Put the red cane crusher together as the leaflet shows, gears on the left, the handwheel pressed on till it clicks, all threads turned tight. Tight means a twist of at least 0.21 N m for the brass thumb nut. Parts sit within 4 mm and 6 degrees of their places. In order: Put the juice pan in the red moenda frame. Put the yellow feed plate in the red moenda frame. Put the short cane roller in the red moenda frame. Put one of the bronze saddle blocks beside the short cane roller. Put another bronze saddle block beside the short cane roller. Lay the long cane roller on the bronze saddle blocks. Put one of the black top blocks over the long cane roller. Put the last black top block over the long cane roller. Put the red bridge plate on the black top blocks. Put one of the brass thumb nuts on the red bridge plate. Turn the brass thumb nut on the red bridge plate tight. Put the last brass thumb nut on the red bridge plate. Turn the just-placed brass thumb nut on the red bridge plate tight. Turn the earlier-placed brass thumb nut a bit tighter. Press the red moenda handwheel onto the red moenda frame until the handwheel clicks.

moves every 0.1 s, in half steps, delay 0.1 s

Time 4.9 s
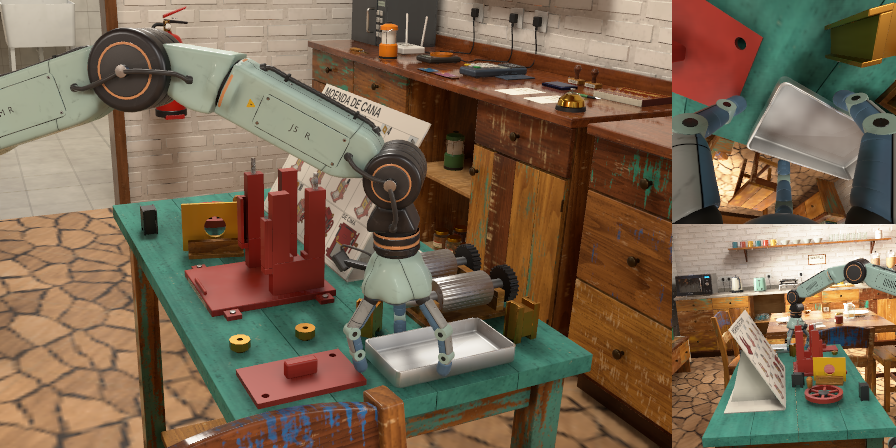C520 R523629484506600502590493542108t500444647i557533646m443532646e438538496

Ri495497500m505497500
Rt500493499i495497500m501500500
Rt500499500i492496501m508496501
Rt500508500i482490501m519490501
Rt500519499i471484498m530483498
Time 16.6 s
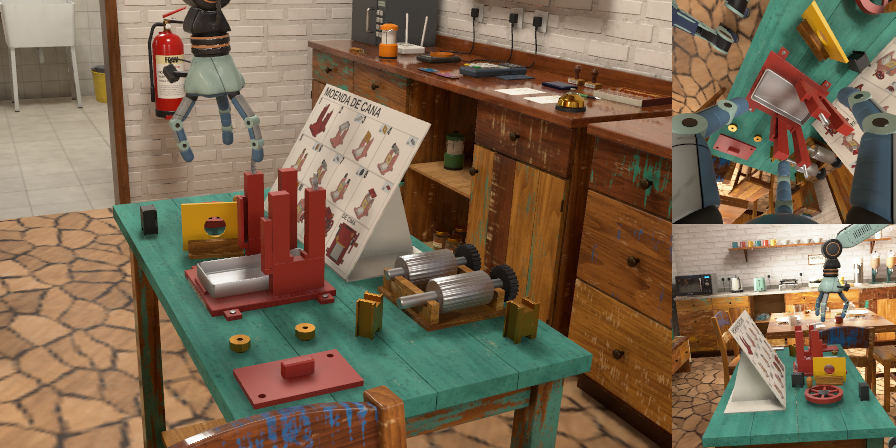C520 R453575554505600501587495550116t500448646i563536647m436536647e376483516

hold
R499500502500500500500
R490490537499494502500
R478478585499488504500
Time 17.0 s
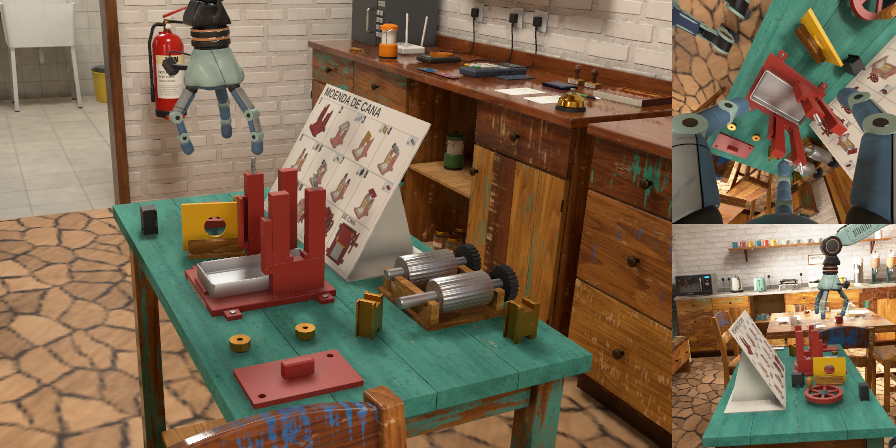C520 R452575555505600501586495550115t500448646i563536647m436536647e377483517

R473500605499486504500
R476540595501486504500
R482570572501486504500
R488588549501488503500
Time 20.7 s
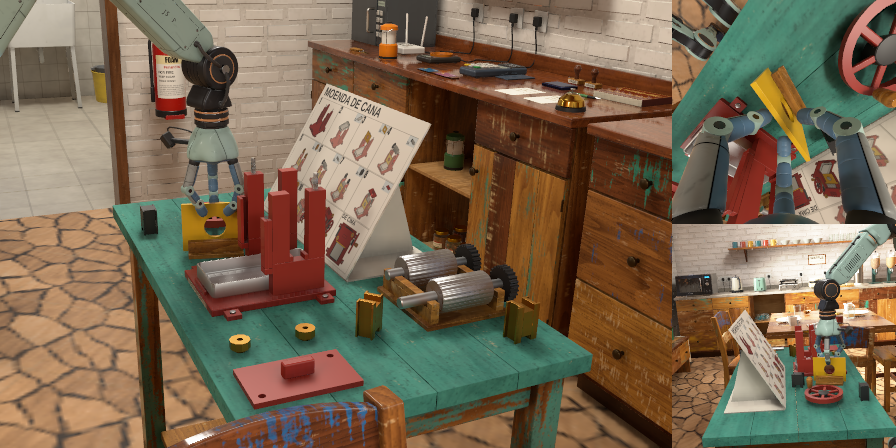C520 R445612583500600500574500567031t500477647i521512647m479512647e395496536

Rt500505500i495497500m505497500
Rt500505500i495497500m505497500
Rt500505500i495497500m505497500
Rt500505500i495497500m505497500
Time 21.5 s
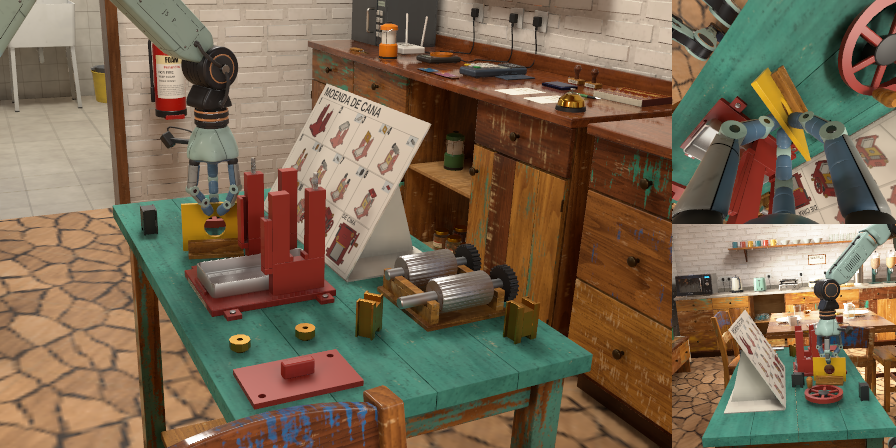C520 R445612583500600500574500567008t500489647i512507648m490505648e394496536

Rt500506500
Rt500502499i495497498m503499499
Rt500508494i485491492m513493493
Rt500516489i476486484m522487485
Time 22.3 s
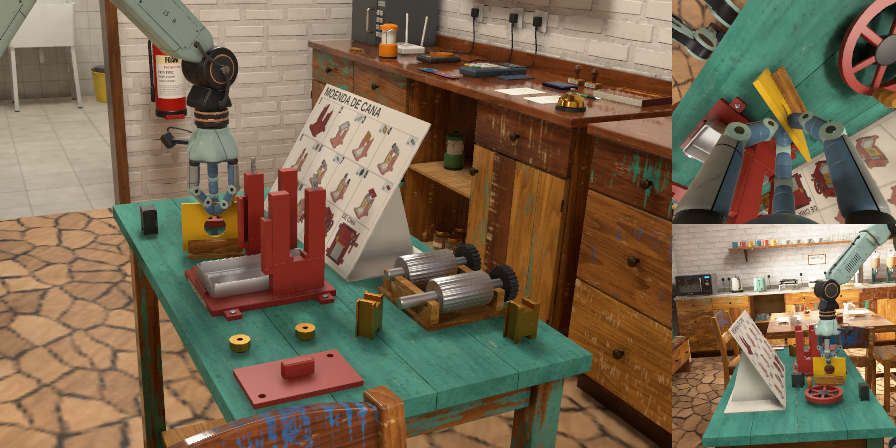C520 R445613583500600500574500567001t500493646i511506647m495502645e395496536

R500468500
R500436500500504500500
R500408494500522500500
R502394488501540498500
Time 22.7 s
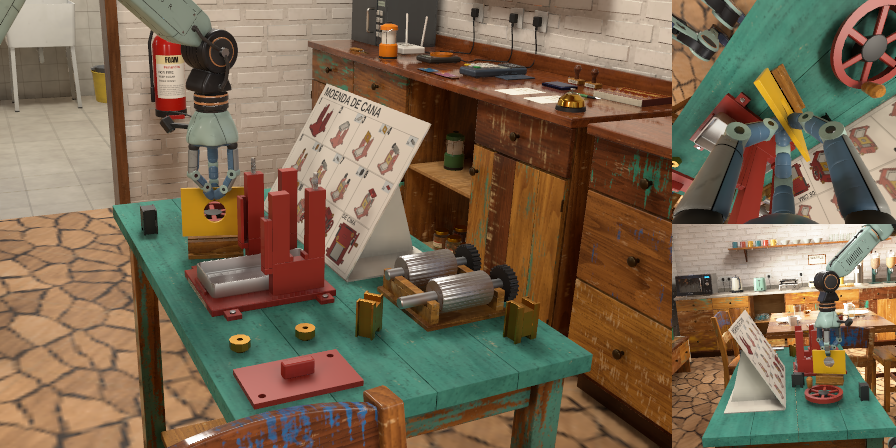C520 R445600583500600500579500562001t500493646i511506647m494502645e390492532

R504386482501550498500
R504382480501552498500
R506382477499552497500
R508388471499552497500
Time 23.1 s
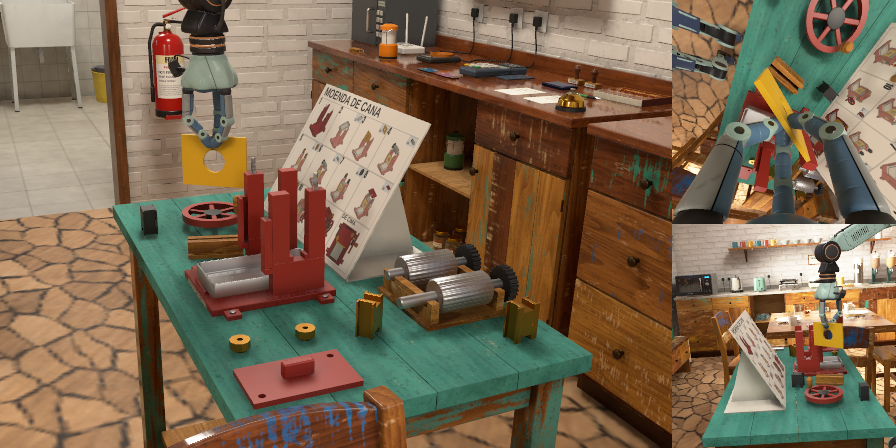C520 R446578579502600501595498532001t500493646i511506647m494502645e383487526

R512398451501552496500
R517422432501552496500
R523466413501552498500
R526512403501550498500
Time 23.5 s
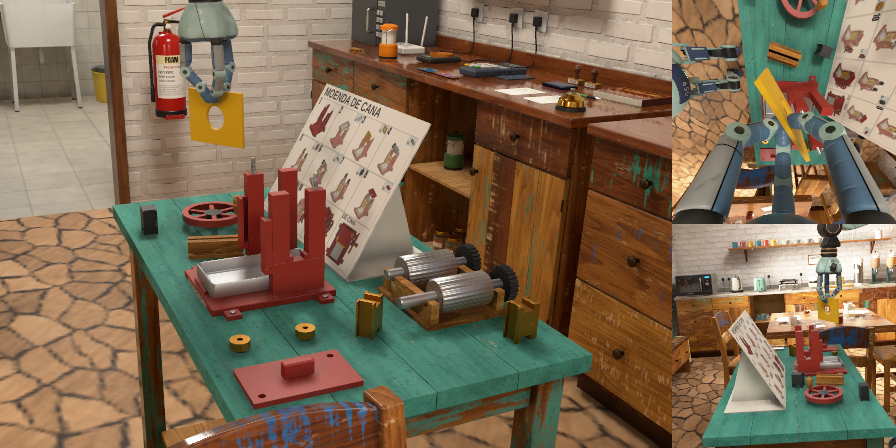C520 R449558564505600500599495487001t500493646i511506647m494502645e374483517

R524544411501546496500
R521558427501542496500
R525560445501538496500
R530556462499532496500
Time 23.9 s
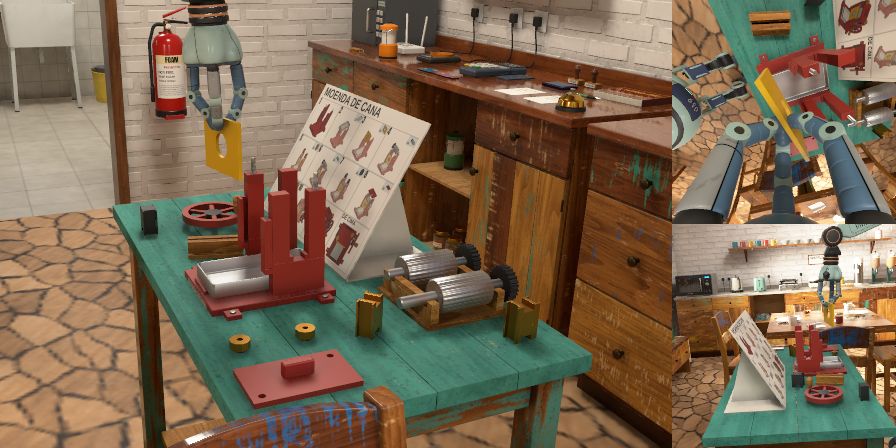C520 R455569548507600500590494456001t500493646i511506647m494502645e374482515

R535544482499526497500
R538528500501518498500
R533516509501510498500
R524510510
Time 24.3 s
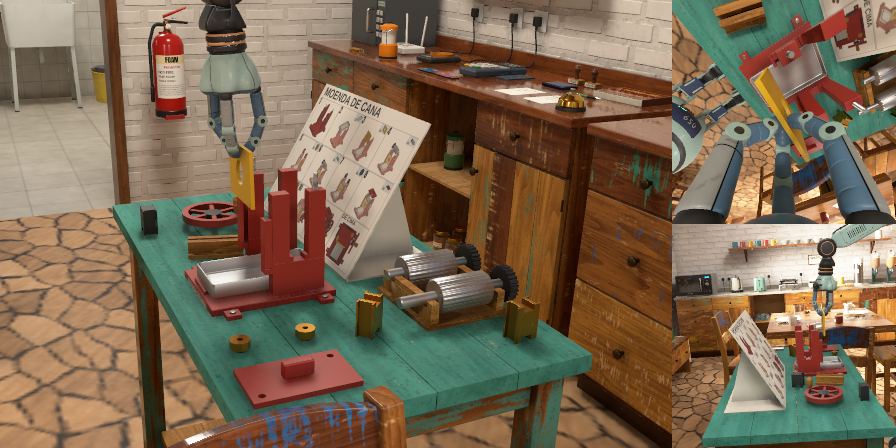C520 R462577546508600499582493443001t500493646i511506647m494502645e381485517

R513504506
hold
hold
hold
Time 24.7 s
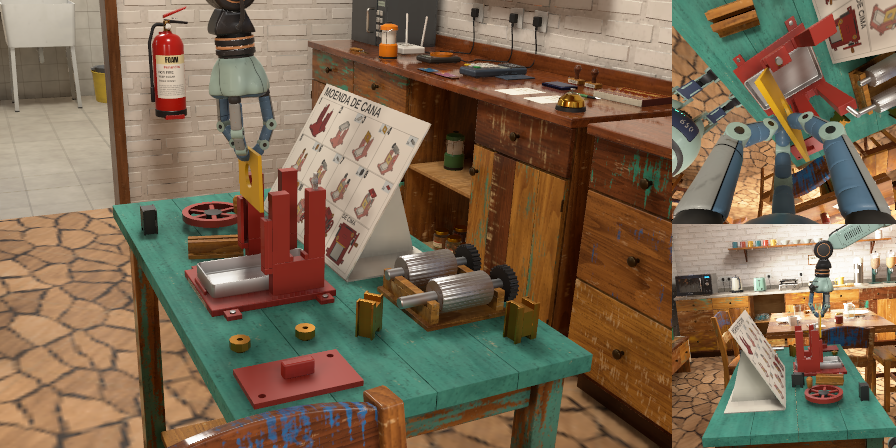C520 R464577547508600499582492443001t500493646i511506647m494502645e383485518

hold
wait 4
R504504501500494494500
R507506504501490490500
R505510504503494492500
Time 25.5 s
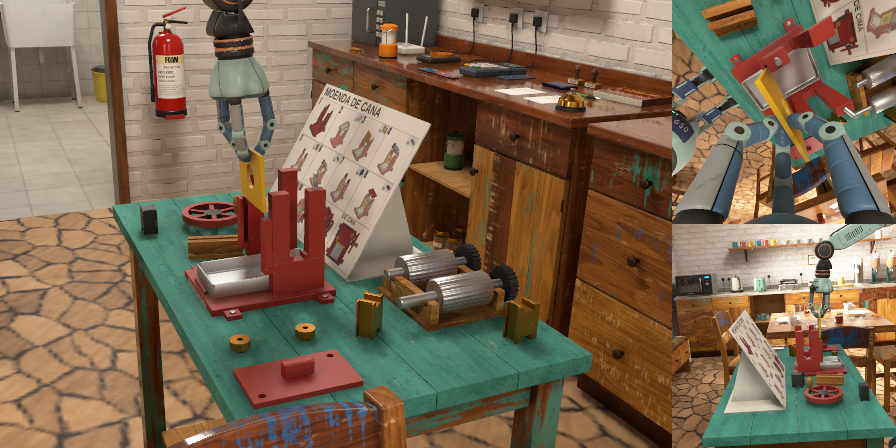C520 R465578547512599499584489446001t500493646i510506647m494502645e382485517

R501512503
R498508506
R497504508
R498506506
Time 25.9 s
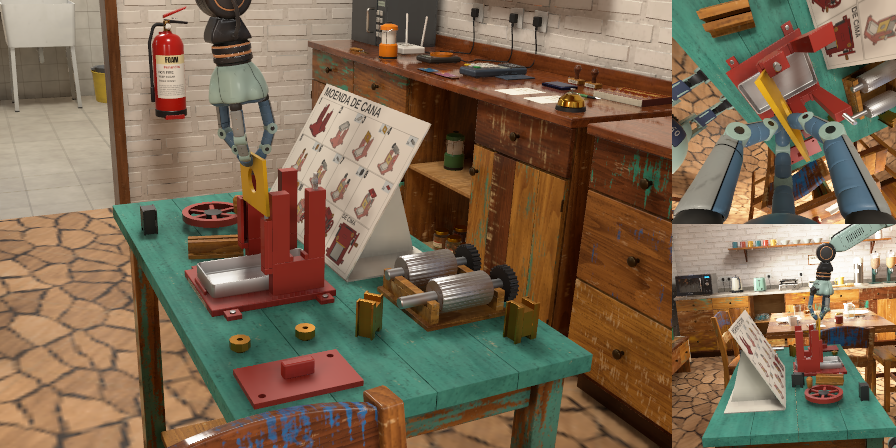C520 R465580548514599500584489447001t500493646i511506647m494502645e382485518

R500512500501500503500
R508518496502500511500
R513526494503500516500
R508538494
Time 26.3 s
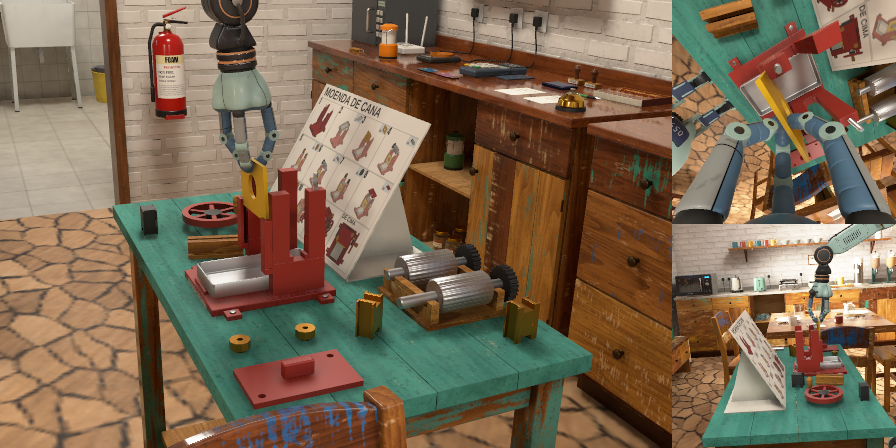C520 R466584548507600501584495447001t500493646i510507647m494502645e387487519

R501544496501500503500
R498544499
R500540500
R500534500
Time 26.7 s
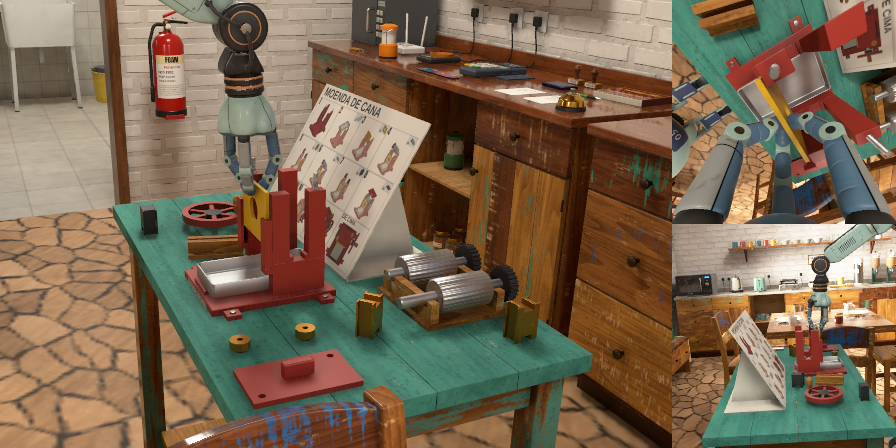C520 R466594548505600502585496447001t500493646i510507647m494502645e391489520

R500528500
R500520500
R500514500
R500510500
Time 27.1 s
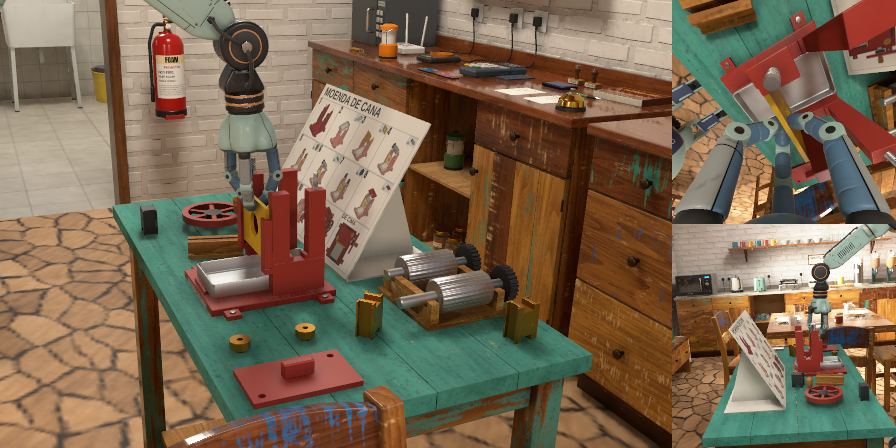C520 R466599548506600502585496447001t500493646i510507647m494502645e393491521

R500506500
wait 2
Rt500503497i489493493m507497495
Rt500493499i506503500m495505500
R500502500t500492499
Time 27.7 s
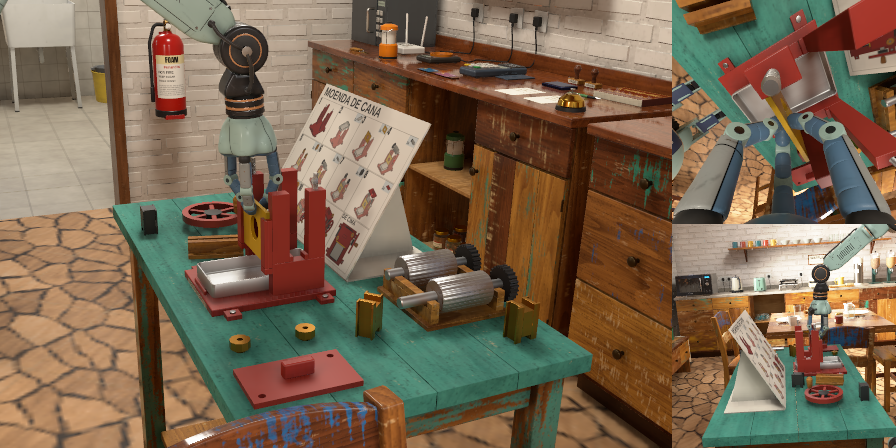C520 R466600548506600502585496447001t500492646i511507647m494501645e393491521

Rt500490501i505504500m496505500
R500500500t500487502i506504500m496506500
Rt500491501i505503500m495505499
Rm492505501
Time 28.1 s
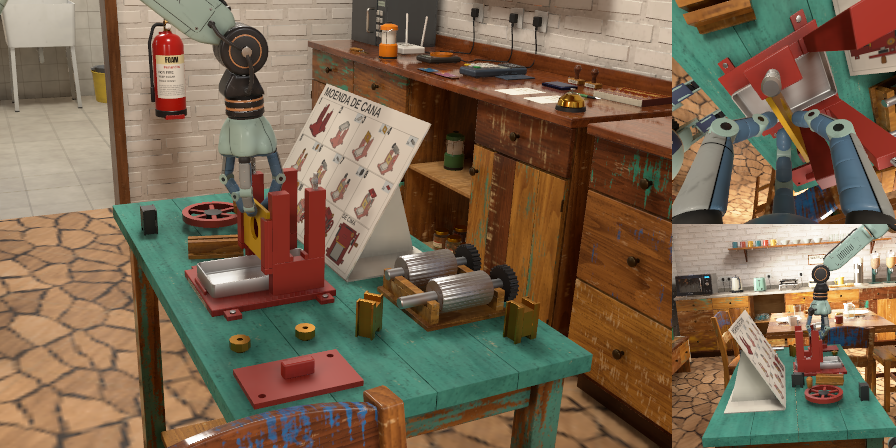C520 R466600548506600502585496447022t500478646i518511647m489508644e393491521

Rt500499500m491504502
hold
Ri501500500
hold
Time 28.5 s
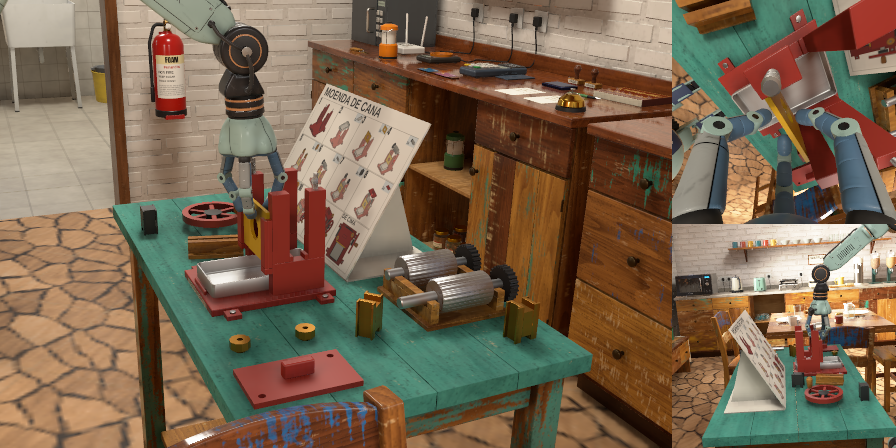C520 R466600548506600502585496447031t500475646i520512647m480512646e393491521

hold
R500480500
R500458500
R498442499
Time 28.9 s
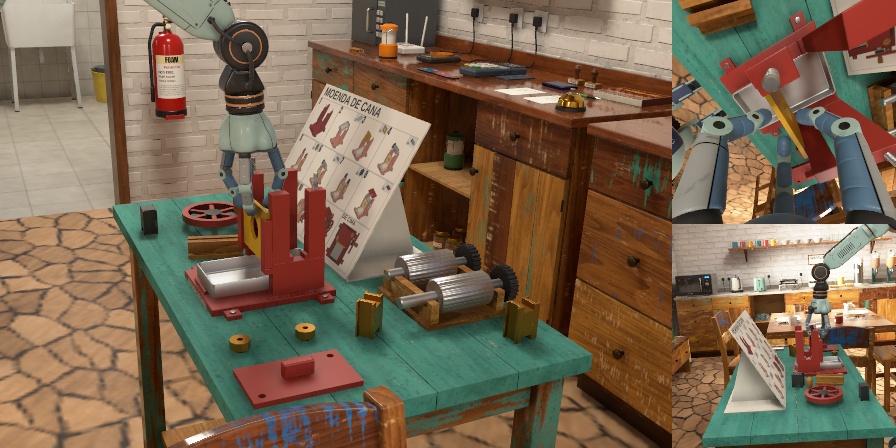C520 R466595548506600502585496447032t500475646i521512647m479512646e392490520

R498434499499500502500
R500432500
R502436501
R500444500
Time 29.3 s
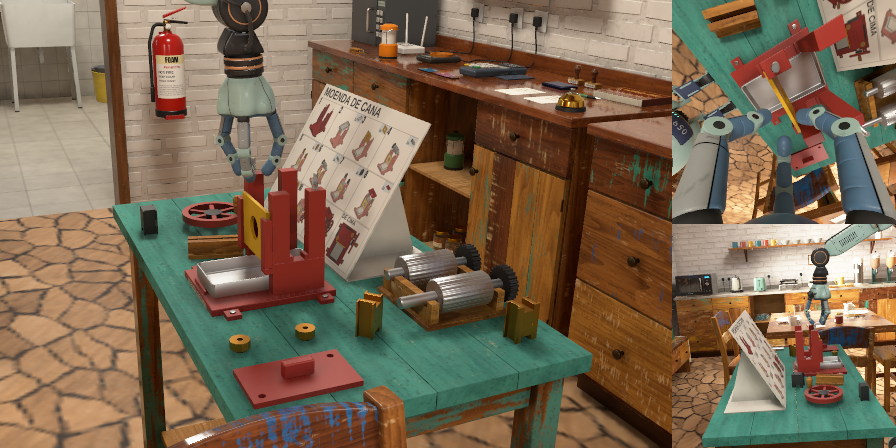C520 R466583548505600502585497447032t500475646i521512647m479512646e388488519

R500456500
R500474500
hold
hold
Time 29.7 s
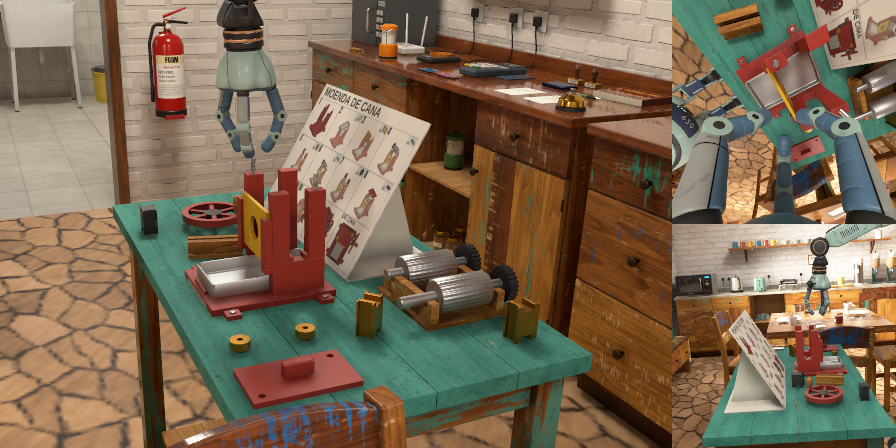C520 R466575548505600502585497447032t500475646i521512647m479512646e385486518

hold
B501499500
B504495500
B508489500
B512482500
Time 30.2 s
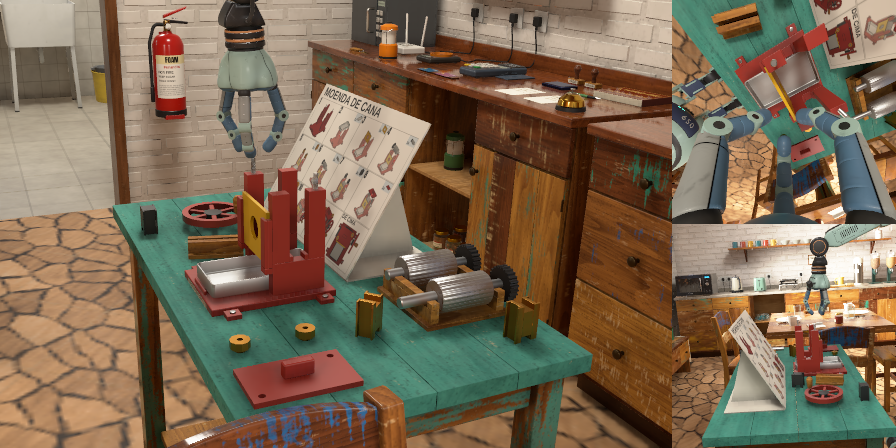C520 R468575546505600502585496447032t500475646i521512647m479512646e387486517

B516477500
B519473500
B521470500
B523467500
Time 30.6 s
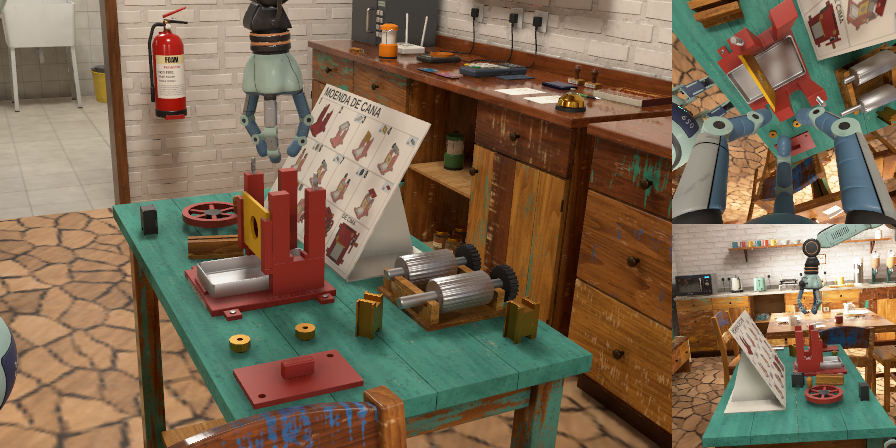C520 R480575539505600502585497447032t500475646i521512647m479512646e399486509

B524466500
B525465500
B524466500
B523467500
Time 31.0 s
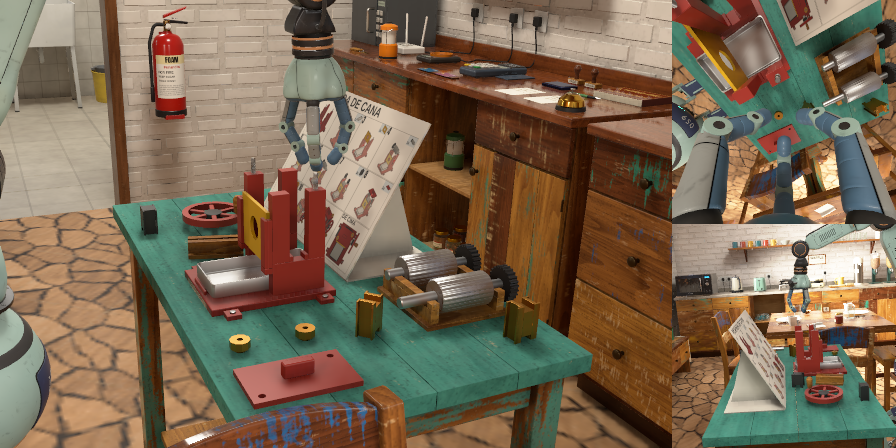C520 R495575531505600502585497447032t500475646i521512647m479512646e411486502

B521469500
B520472500
B516478500
B512483501
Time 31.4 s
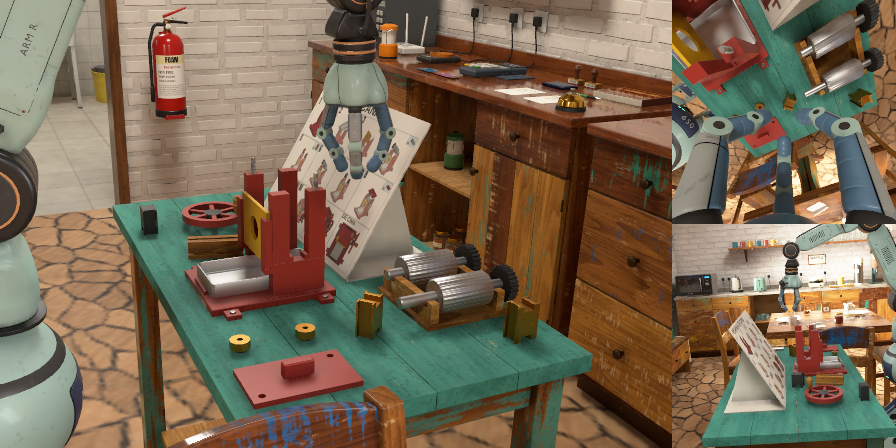C520 R510575521505600502585497447032t500475646i521512647m479512646e428486492

B509487501
B505493500
hold
hold
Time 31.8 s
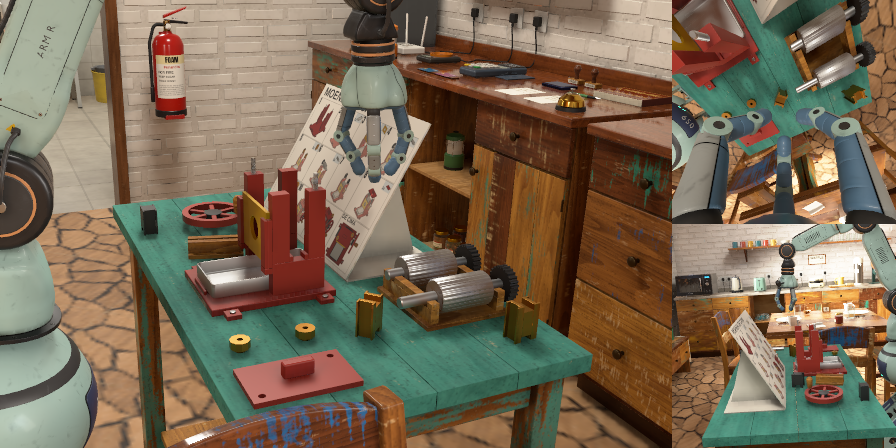C520 R514575519505600502585497447032t500475646i521512647m479512646e432486490

hold
hold
R503500499
hold
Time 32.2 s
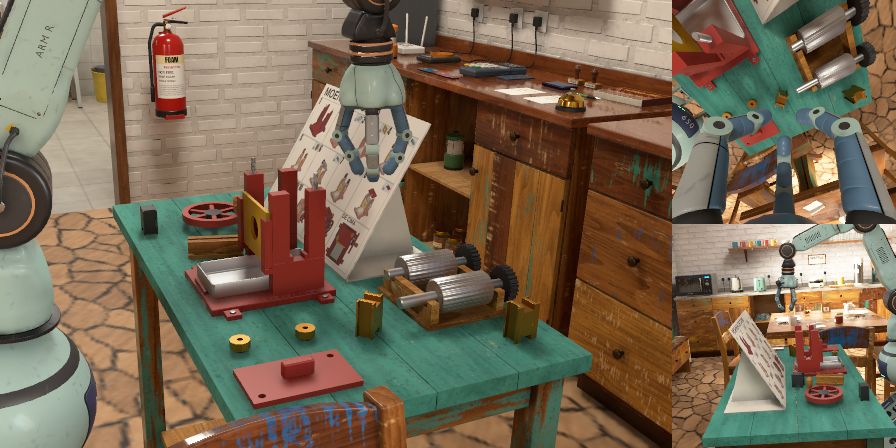C520 R513575519505600502585497447032t500475646i521512647m479512646e432486490

hold
R505506504498482499500
R512512508498462499500
R516518514498448499500
R520522517496438499500
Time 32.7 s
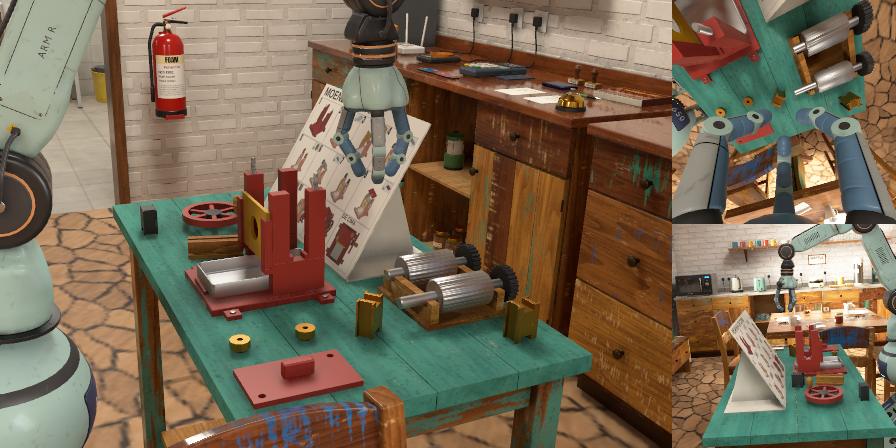C520 R514576520505600502591496459032t500475646i521512647m479512646e433487490

R521522518497432497500
R521522518497430497500
R520522515496430499500
R522524516496430499500
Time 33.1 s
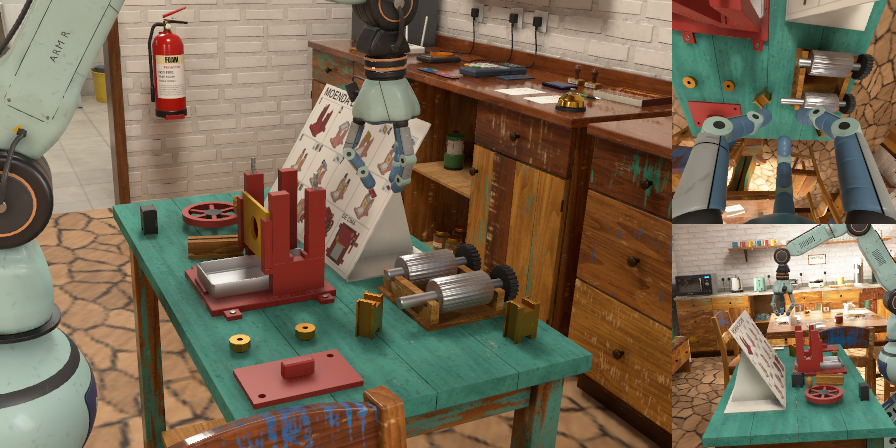C520 R519581524506600502599494508032t500475646i521512647m479512646e439490493

R521524518497430497500
R521522518497430497500
R520522517497432497500
R521524518497430497500
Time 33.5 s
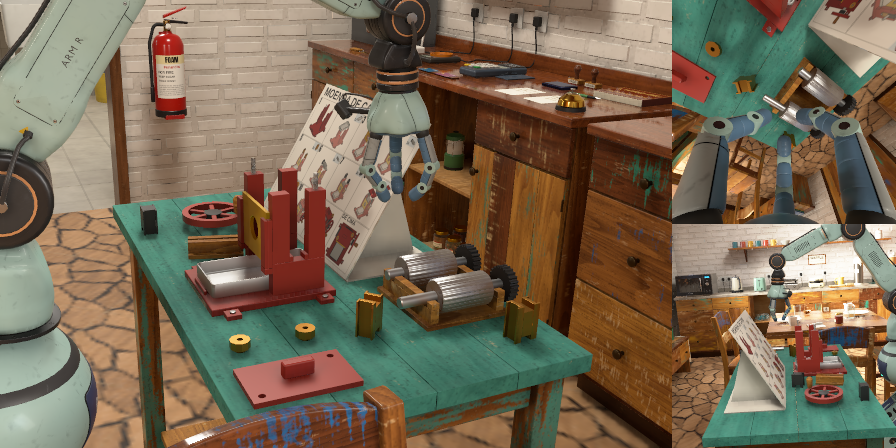C520 R524586528506600502577494563032t500475646i521512647m479512646e446494496

R521524518497430497500
R521522518494430498500
R520522515494430498500
R522524516497430497500
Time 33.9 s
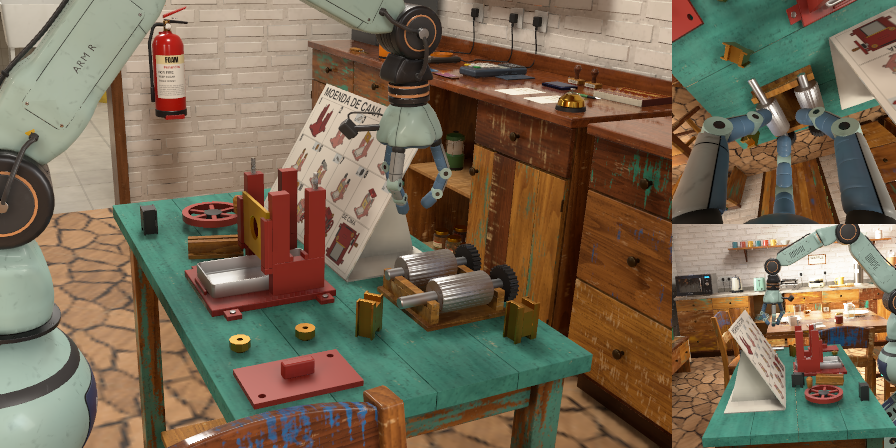C520 R529591532506600502534496594032t500475646i521512647m479512646e451499499

R521524518497430497500
R520522517495432496500
R520522517495430496500
R521524518497430497500
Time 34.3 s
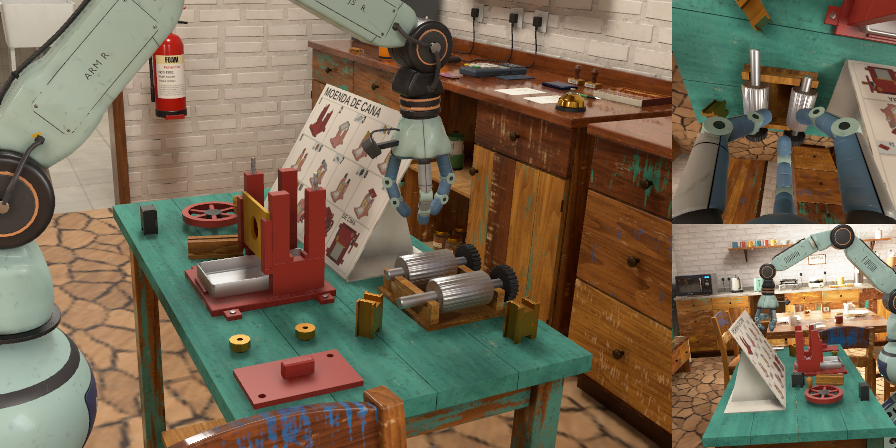C520 R533596535507600503488498599032t500475646i521512647m479512646e455502501

R520524515497432497500
R520524515495430496500
R518526515495430496500
R518526517495430496500
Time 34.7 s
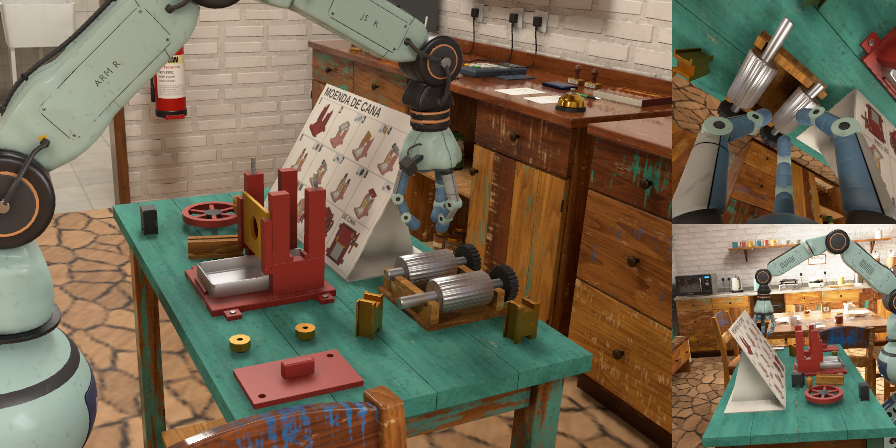C520 R538602539507600503433503574032t500475646i521512647m479512646e460509504

R518526515497434497500
R515526511497436497500
R512524508497444497500
R506522506497452497500
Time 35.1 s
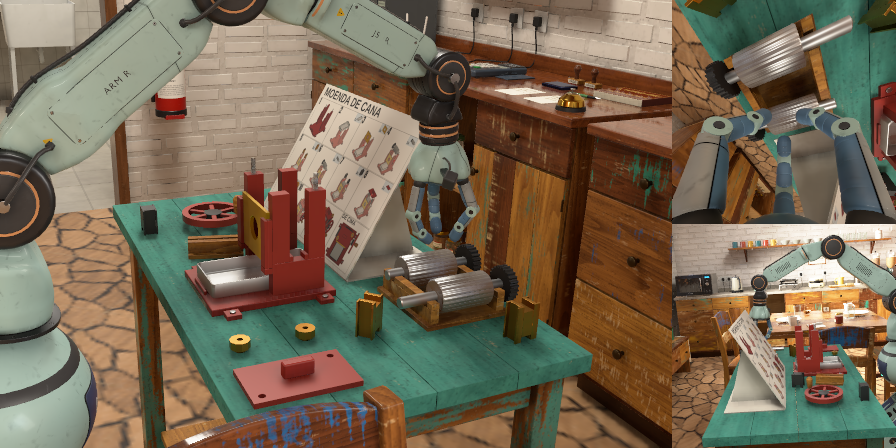C520 R542607542507600504408505538032t500475646i521512647m479512646e463512506

R505516504497462497500
R504512501498474499500
R502508501498486499500
hold
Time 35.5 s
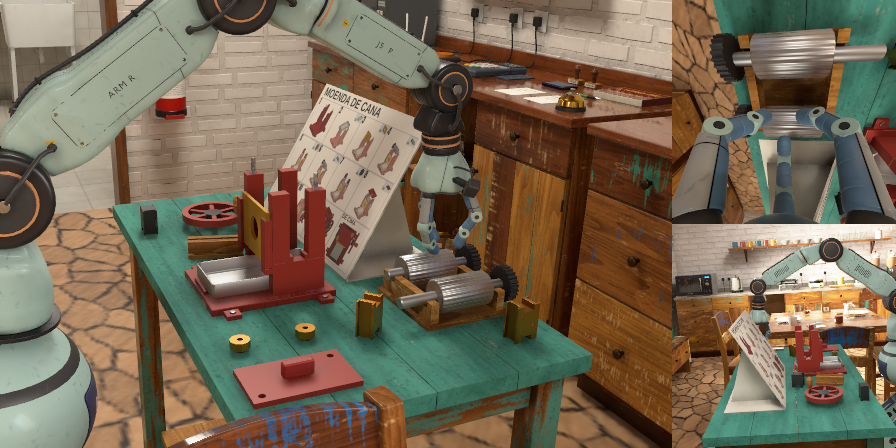C520 R543611543507600504401507508032t500475646i521512647m479512646e465515507

hold
hold
Rt500496500i504502499m491505500
Rm488507502
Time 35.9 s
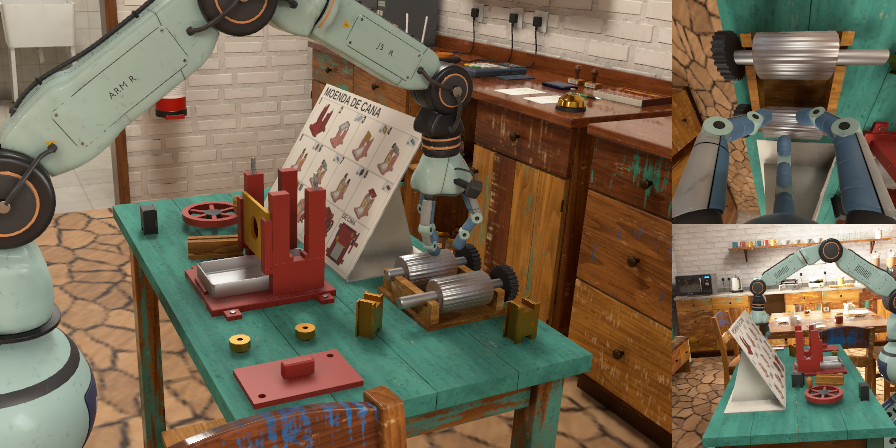C520 R543611543508600504401508507033t500475646i521512647m479513646e465515507

Rm487507503
Ri501501500m487507502
Rm486508501
Rm486508500
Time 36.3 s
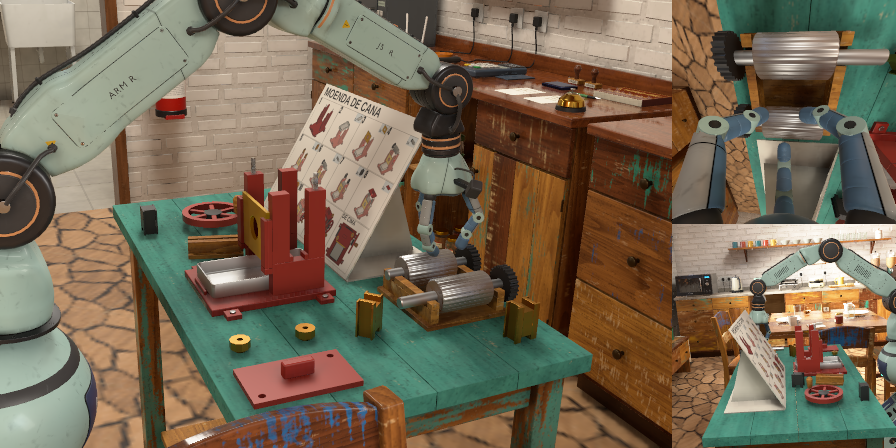C520 R543611543508600504401508507050t500472646i524514646m463521649e465515507

Rm487508499
Rm488507498
Rm490506498
hold
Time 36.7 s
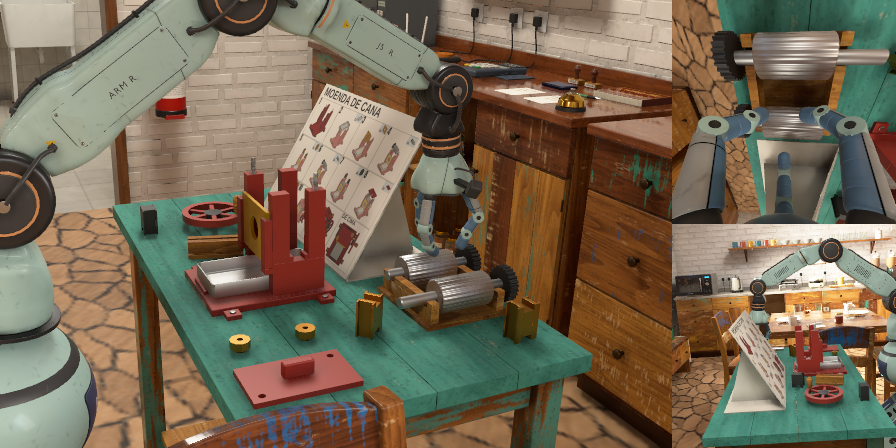C520 R543611543508600504401508507062t500472646i524514646m447531648e465515507

Rm496502499
hold
R500502500
R499516502
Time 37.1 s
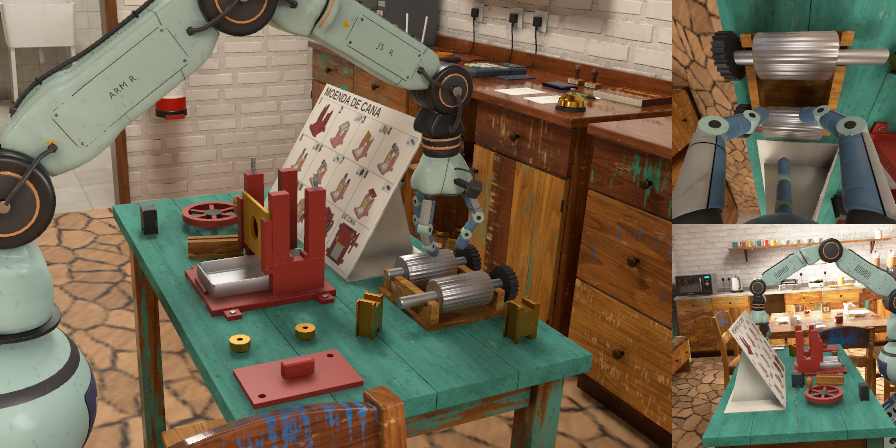C520 R543611543508600504401508507066t500472646i524514646m442533647e465515507

R499532502
R499540502502500501500
R497540501
R497534501
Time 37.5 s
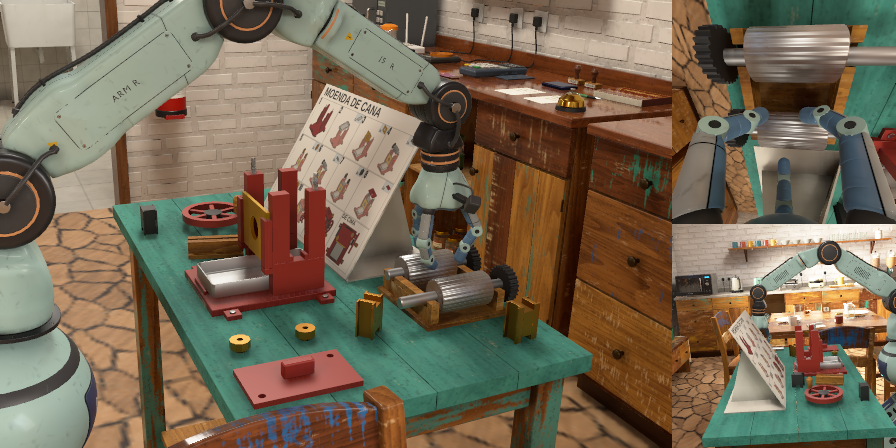C520 R543618544507600504401507508066t500472646i524514646m442534647e467517508

R499530502
R499524502
R499518502
R500510500
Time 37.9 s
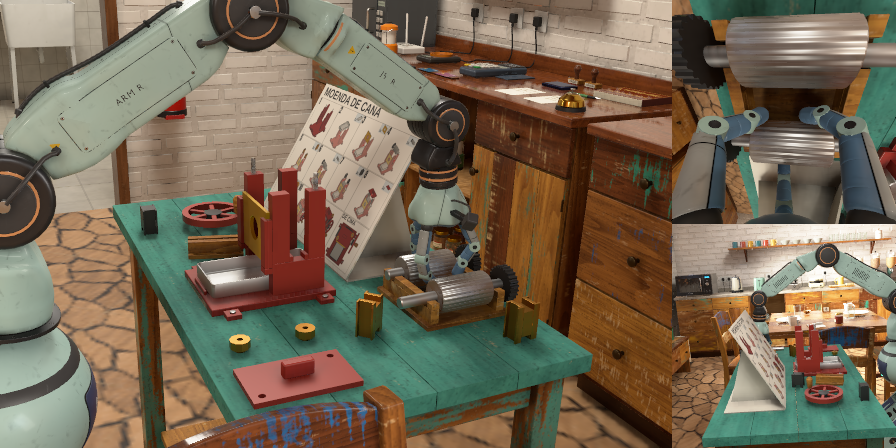C520 R542625544507600504401507508066t500472646i524514646m442534647e469520509

hold
R500500500
hold
Rt500505500i496498500m504498500
hold
Rt500505500i496498500m504498500
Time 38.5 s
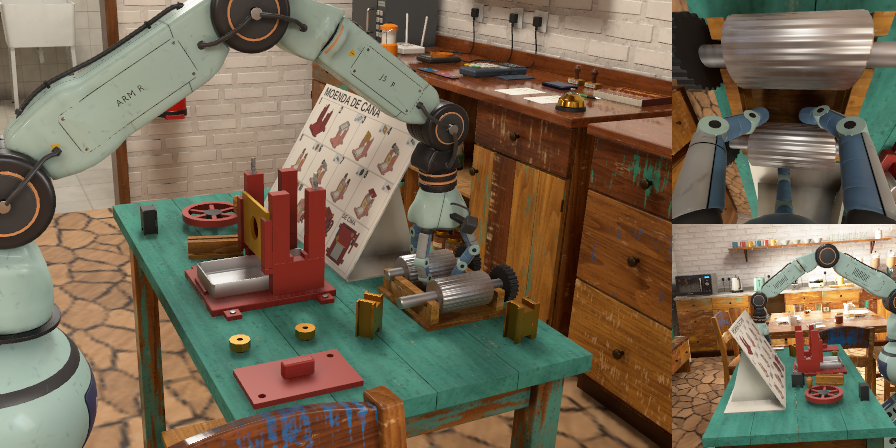C520 R542625544508600504401507508062t500474646i523513646m444533647e469520509

Rt500505500i496497500m504497500
Rt500505500m504497500
Rt500505500i496497500m504497500
Rt500505500i496498500m505498500
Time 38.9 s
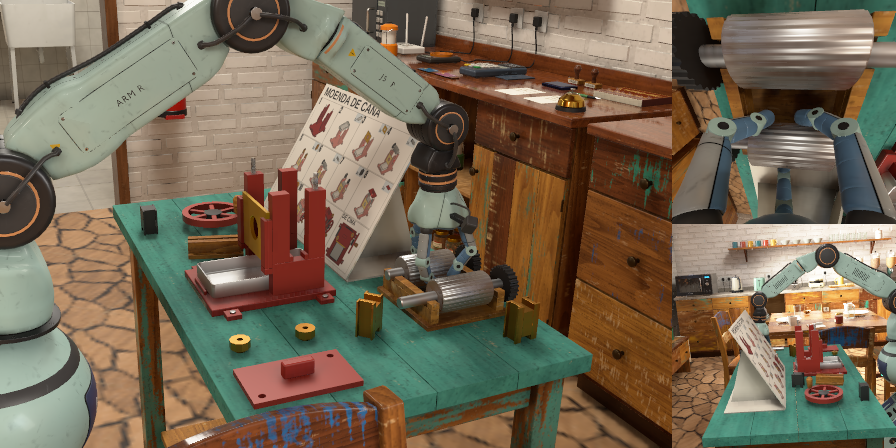C520 R542625544508600504401507508051t500481646i518511646m448530647e469520509

Rt500505500i496498500m501500500
Rt500505500i496498500
Rt500499500i496498500
Rt500499500i496498500
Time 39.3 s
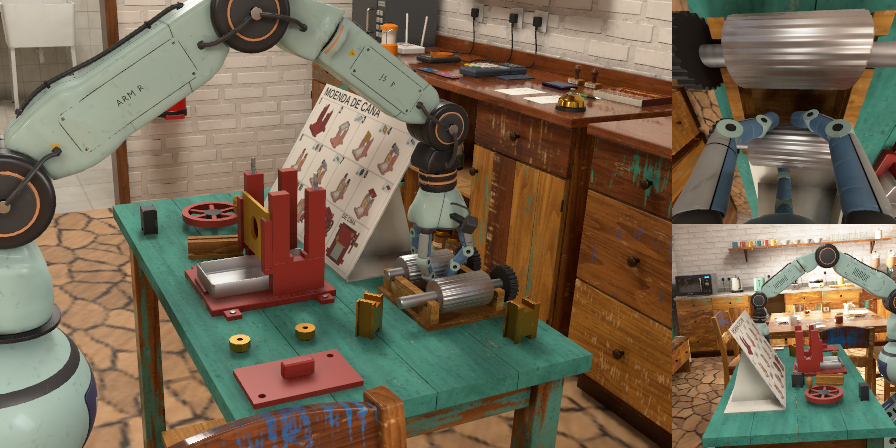C520 R542625544508600504401507508043t500486647i514508647m449530646e469520509

Ri496497500
Ri495497500
Ri495497499
Ri494497499
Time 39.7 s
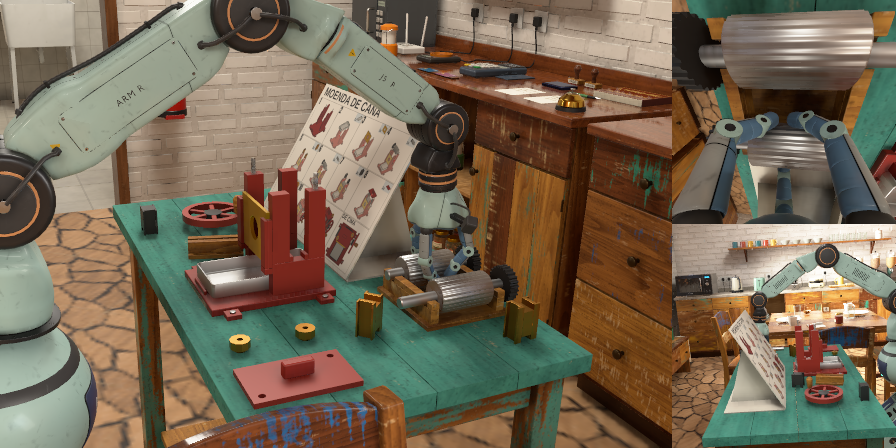C520 R542625544508600504401507508042t500484647i511505647m449530646e469520509

Ri493498499
Ri495499499
Rt500515492i480491486m522487498
Rt500528482i466482467m543475489
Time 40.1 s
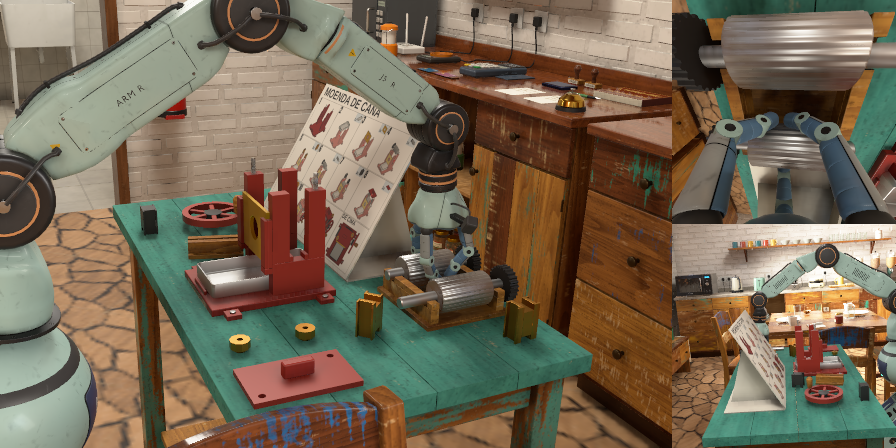C520 R542625544508600504401507508039t500485646i508503648m449530646e469520509

Rt500527481i465483464m547473485
Rt500521486i470487474m542476489
Rt500522485i469486472m544474487
Rt500525482i466483465m548472483
Rt500528478i463482458m553469478
Rt500529477i462481456m555468476
hold
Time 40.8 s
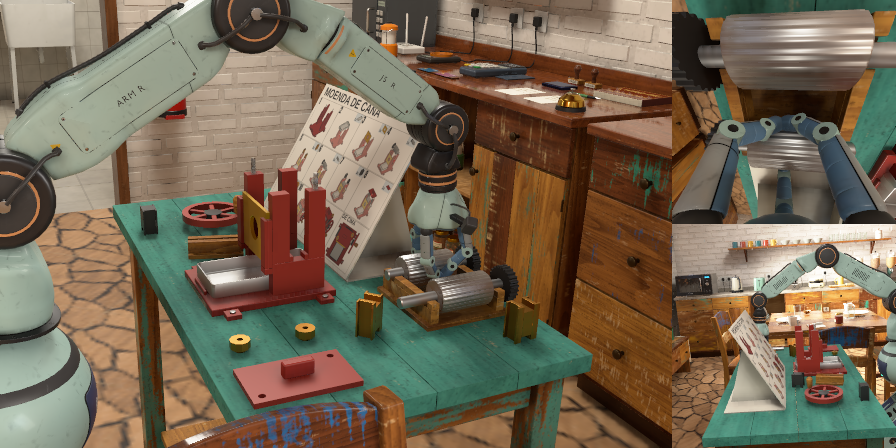C520 R542626544508600504401507508031t500492643i505500644m451529647e469520509

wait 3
R498494499m554468476
hold
R499494502
hold
hold
R500466500
R498440499502504501500
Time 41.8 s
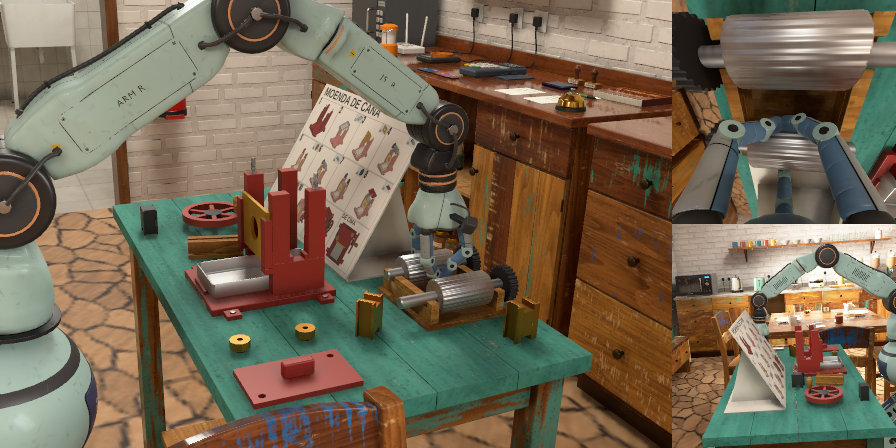C520 R542625544508600504401507508031t500491643i505499644m451529647e469520509

R498436499503518503500
R496446499503534505500m553466476
R497456497503546505500
R493464496504550506500
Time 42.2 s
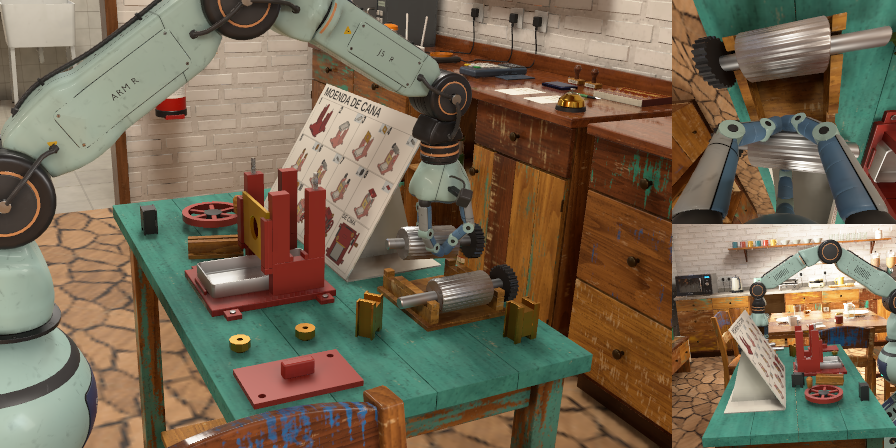C520 R542613544506600503404505526031t500491643i505499644m452531647e466516508

R492468493504550506500
R492468493502552507500
R492470493502552507500
R492470493503550505500
